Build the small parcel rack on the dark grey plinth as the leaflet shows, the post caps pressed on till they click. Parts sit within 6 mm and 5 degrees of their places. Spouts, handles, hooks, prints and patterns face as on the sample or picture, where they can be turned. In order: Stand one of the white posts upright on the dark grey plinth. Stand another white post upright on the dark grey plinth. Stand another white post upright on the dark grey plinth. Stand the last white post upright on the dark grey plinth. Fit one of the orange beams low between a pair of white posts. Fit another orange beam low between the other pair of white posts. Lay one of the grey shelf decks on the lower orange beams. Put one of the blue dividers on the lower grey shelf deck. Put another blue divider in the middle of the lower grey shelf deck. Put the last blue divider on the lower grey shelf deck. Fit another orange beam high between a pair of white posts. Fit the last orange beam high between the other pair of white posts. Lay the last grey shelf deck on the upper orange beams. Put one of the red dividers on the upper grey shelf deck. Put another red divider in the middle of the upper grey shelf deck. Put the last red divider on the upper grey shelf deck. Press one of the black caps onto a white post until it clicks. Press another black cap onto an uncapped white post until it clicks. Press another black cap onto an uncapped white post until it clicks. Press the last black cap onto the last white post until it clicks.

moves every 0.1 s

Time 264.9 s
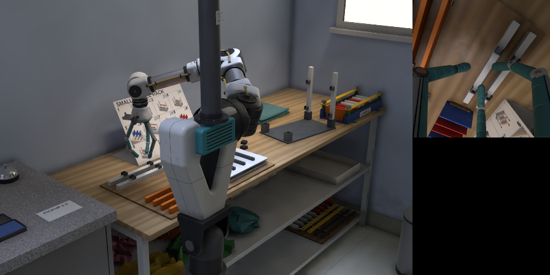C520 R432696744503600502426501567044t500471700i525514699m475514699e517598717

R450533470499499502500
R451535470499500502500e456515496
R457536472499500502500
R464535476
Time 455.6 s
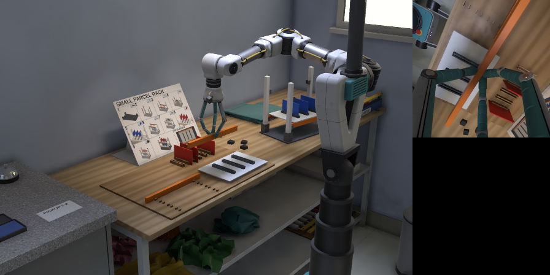C520 R504680766499600499426500567006t500486699i505505697m496505697e581595812

R539472551
R538473551
R539473551e551488527
R539474552500501499500
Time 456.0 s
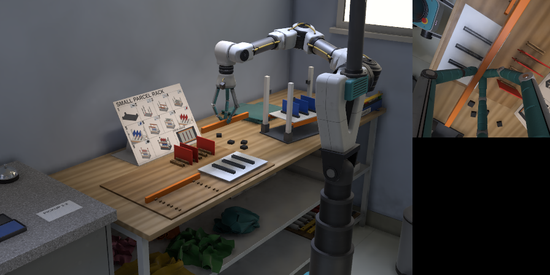C520 R516672782499600499426500567006t500486699i505505697m496505697e598591823

R539474552
R540475552
R539476552
R540476552e551495513
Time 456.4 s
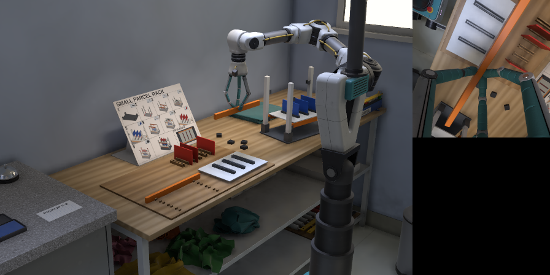C520 R531663802500600499427500568006t500486699i505505697m496505697e616589830

R540477552
R540477552501501499500
R540478553
R539478553
